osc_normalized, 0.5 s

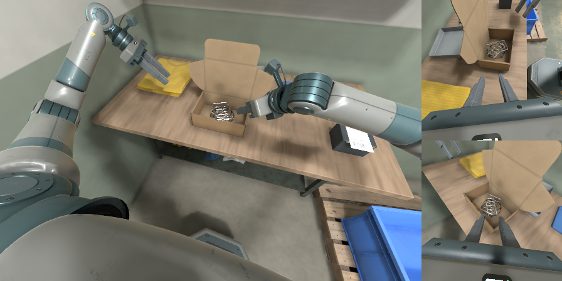R 583 65 186, 48 51 -72, 73 -69 0, 40. L 635 418 202, 23 -58 -78, -93 -36 -1, 41. Base. Camera 125 28 582, 56 21 -80, 35 -94 0

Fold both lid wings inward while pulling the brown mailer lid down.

[0.505, -0.372, 0.143, 0.012, -0.002, 0.535, 0.37, 0.541, -0.193, 0.222, 0.096, 0.042, -0.367, 0.37, 0.000, 0.000, 0.000]
